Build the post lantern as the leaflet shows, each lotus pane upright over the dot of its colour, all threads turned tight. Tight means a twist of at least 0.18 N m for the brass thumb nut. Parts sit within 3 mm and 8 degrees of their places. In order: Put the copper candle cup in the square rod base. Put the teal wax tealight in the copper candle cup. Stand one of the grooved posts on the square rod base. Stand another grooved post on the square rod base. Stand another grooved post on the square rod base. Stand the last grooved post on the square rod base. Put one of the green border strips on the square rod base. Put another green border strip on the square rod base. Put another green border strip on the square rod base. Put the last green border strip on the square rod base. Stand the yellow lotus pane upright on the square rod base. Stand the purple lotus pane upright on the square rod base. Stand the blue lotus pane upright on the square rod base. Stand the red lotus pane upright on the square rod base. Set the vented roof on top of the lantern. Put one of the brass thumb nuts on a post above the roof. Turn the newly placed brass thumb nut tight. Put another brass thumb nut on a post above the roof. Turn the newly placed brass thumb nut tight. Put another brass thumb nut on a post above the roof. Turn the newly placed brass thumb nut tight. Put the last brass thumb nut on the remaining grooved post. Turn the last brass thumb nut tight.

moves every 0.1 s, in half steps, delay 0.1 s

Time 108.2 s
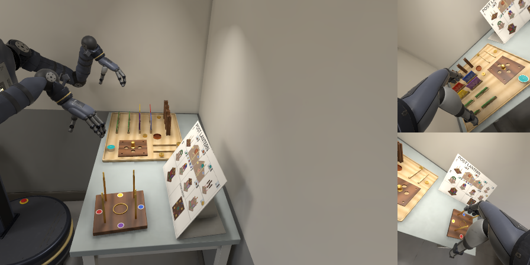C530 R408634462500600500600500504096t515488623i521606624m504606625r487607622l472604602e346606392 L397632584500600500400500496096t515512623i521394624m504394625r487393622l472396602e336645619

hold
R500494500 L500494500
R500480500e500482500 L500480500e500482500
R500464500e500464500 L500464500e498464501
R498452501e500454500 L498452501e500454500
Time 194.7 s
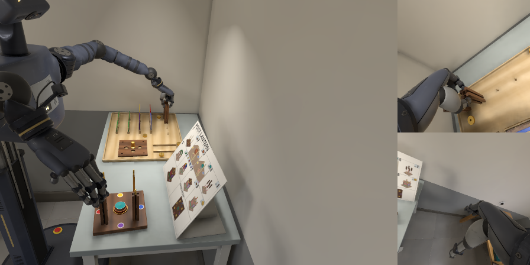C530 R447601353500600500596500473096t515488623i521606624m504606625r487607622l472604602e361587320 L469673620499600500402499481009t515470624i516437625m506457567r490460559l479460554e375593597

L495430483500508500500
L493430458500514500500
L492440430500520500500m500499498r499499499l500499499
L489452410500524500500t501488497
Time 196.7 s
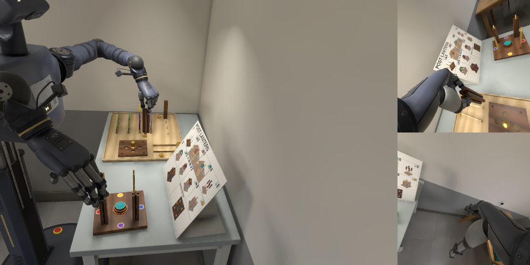C530 R447601353500600500596500473096t515488623i521606624m504606625r487607622l472604602e361587320 L452639524499600501429499571009t515470624i515437625m506455563r490457556l478459551e377591597

L473484397498530501500e577500480
L472486398498530501500
L472486400500530500500
L472486398500528500500
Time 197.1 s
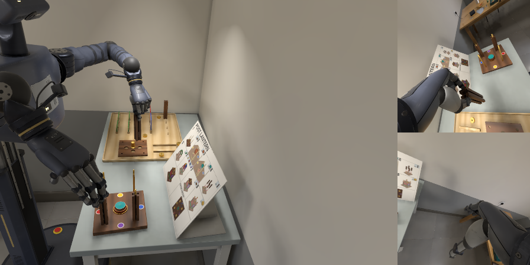C530 R447601353500600500596500473096t515488623i521606624m504606625r487607622l472604602e361587320 L446636501500600501447499585009t515470624i515437625m506455563r490457556l478459551e394591593

L472484398498526501500
L470486398498526501500
L470486398500524500500e594492430
L470488398500520500500e591486419
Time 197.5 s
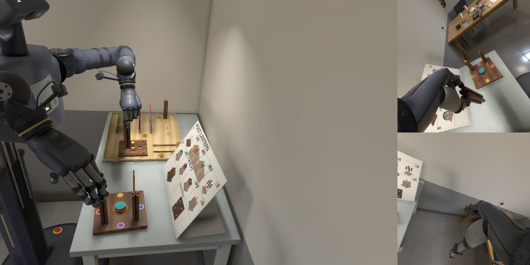C530 R447601353500600500596500473096t515488623i521606624m504606625r487607622l472604602e361587320 L440633479500600501466499594009t515470624i515437625m506455563r490457556l478459551e415592582

R500500500 L468488399498514501500
L466490399498508501500
L466494399
L468498407
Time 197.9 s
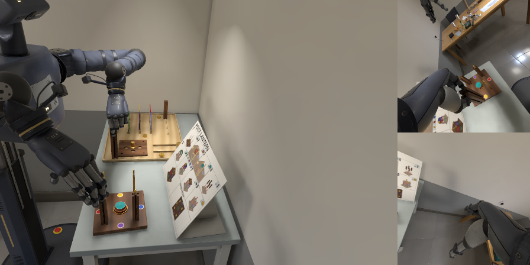C530 R447601353500600500596500473096t515488623i521606624m504606625r487607622l472604602e361587320 L433630457499600501474499597009t515470624i515437625m506455563r490457556l478459551e433589563

L473502420
L481508441
L487514466
L492514486e508502482
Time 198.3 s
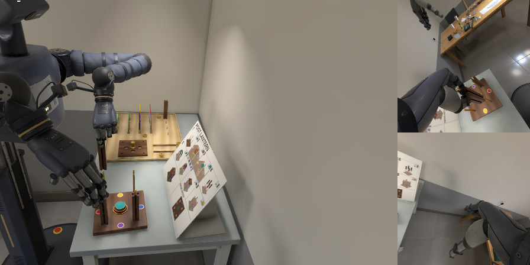C530 R447601353500600500596500473096t515488623i521606624m504606625r487607622l472604602e361587320 L428632441499600501474499597009t515470624i515437625m506455563r490457556l478459551e444589543

hold
L500500500
hold
hold
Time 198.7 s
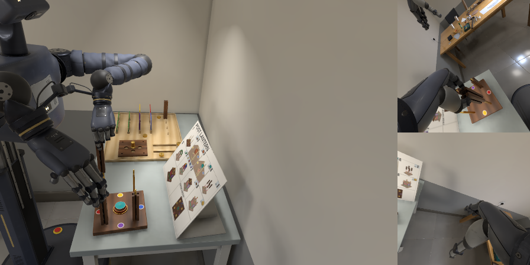C530 R447601353500600500596500473096t515488623i521606624m504606625r487607622l472604602e361587320 L427633440500600500474499597009t515470624i515437625m506455563r490457556l478459551e444589541

hold
hold
L501502502
L504504501500502500500
L504506501
